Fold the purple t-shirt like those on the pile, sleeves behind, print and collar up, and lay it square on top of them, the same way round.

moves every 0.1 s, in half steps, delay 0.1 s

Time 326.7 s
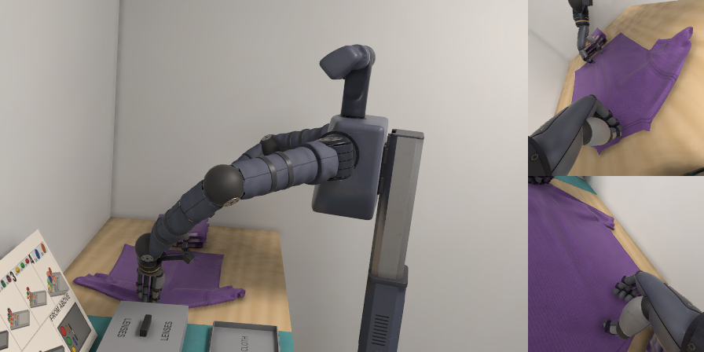C512 R440675740499600500410499456047t515515624i521578626m504578625r488578622l473580609e516584792 L442675643500600500506500400000t512457625i517450625m504451626r487453621l473451609e486573582

hold
R500498506t499505501i500494500m500495500r500495500l500496500 L499496499t505478492i502513495m501507497r500499501l500499500
R500486506t500505500 L500484500t505490496i503506498m500498499r499492501l499494501
R498466504500502497500i500494500m500495500r500495500l500496500 L499464501501498499500t503510500i502492501m500489500r500487501l498485501
R499446501499504499500t501505500i500495500m500495500r500495500l500496500 L500446503t504515500i502481501m500481500r499477501l499478500
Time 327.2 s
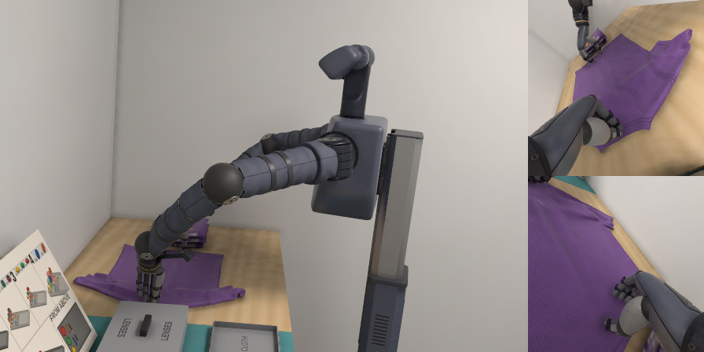C512 R440672741501600500410501456038t515520624i521572626m504573625r488573622l473576609e516581793 L442671643500600500507500400000t513457624i520449626m504448626r487447622l472445610e486571581

R494434503500506500500t500504500m500496500l500496500e501460513 L500438503500498500500t503514500i501483501m500486500r500483500l501484499
R490432504503508500500t500504500l500496500e498458510 L498436504500496500500t501514500i501486500m500489499r501490499e513466485
R477434505504508502500t501506499i500496499m500498499e496462504 L494438506499494499500i501495499m500495499r501497499l501496499e515474481
R469436508503510503500t500501500i500500499m500499500e492468500 L494442506499494499500e516482485
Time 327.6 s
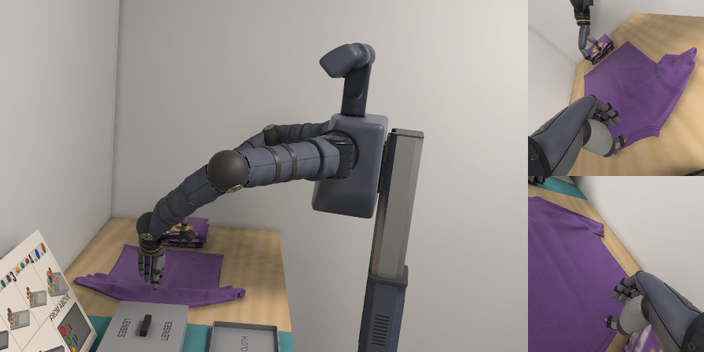C512 R438659742500600501408500461030t515524624i521569626m504569625r488570622l472572609e516575795 L442659644500600500509500400026t515473625i521432626m504432625r487430622l472429609e488564579

R457436507504514504500i500501500 L491440508500494500500
R449438510507518504500 L493444507500494500500
R440442513508520506500 L493450507500494500500
R433446514510520507500 L490456507500494500500e509488492
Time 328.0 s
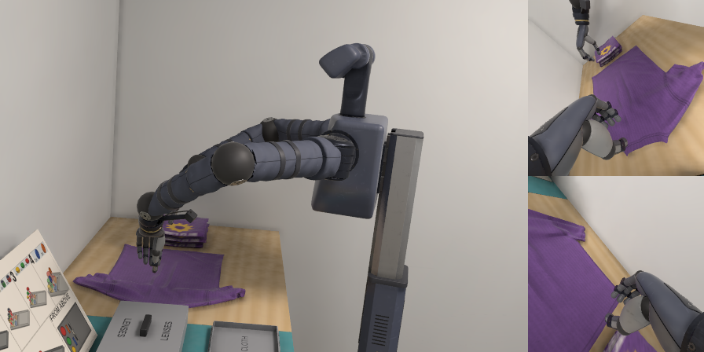C512 R428645744497600505404499471029t515525624i521569625m504569625r488569622l472572609e514569794 L440647645500600500514500401031t515476625i521431625m504430625r488430622l472427609e490559575

R432454513510520507500e471480461 L488462508500492500500e507496493
R436462511508518506500e471486458 L490472504500492500500e503494497
R453474509507514504500e478488466 L493480504
R472486505506510503500 L497490503500498500500
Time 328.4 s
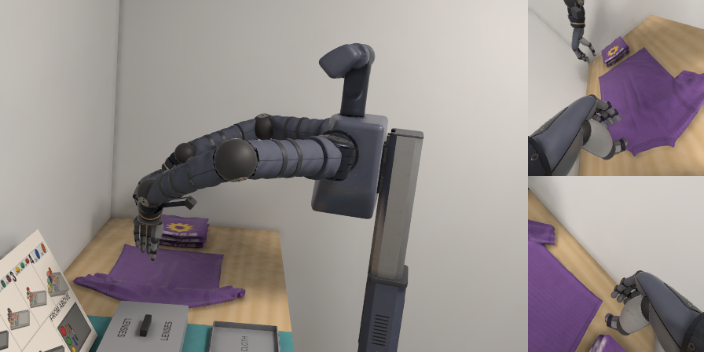C512 R414636747494599512401496485029t515525624i521569625m504569625r488569622l472572609e508565786 L438640646500600500519500402031t515476625i521431625m504430625r488430622l472427609e492557574

R486494502503504503500 L500494503
hold
hold
hold
hold
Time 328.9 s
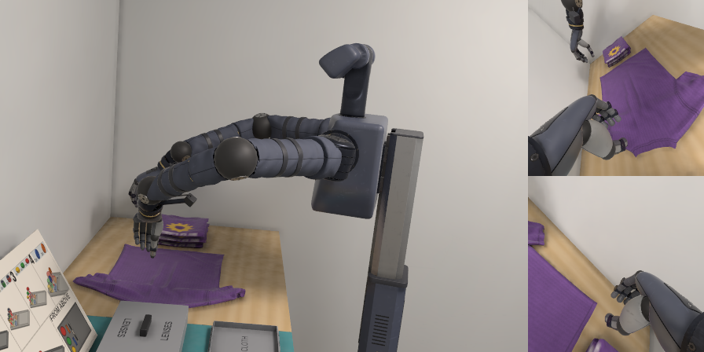C512 R412635748494599514401495487029t515525624i521569625m504569625r488569622l472572609e506564783 L438638647500600500519500402031t515476625i521431625m504430625r488430622l472427609e492556574

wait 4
L497498506504500502500
L493492515508502506500
L485484528514502509500e496504504
L479476539518502513500e494502506
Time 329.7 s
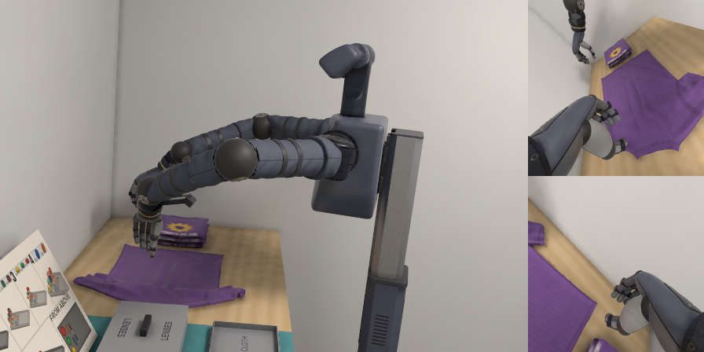C512 R412635748494599514401495487029t515525624i521569625m504569625r488569622l472572609e506564783 L437637649498600504519505402031t515476625i521431625m504430625r488430622l472427609e491557574

L473470547522500517500e493506507
L465462553526500522500e494510506
L456456556528498526500e494514506
L449450554528492529500e493516507
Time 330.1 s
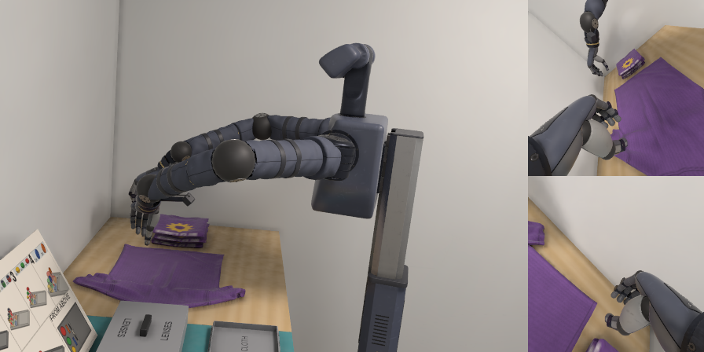C512 R412635748494599514401495487029t515525624i521569625m504569625r488569622l472572609e506564783 L431631659487597519517521404031t515476625i521431625m504430625r488429622l472427609e490558576

L444448548529486530500e493516507
L435446540525482532500e490514510
L430448528519476532500e494520508
R500500500 L430454517515472530500e491522508
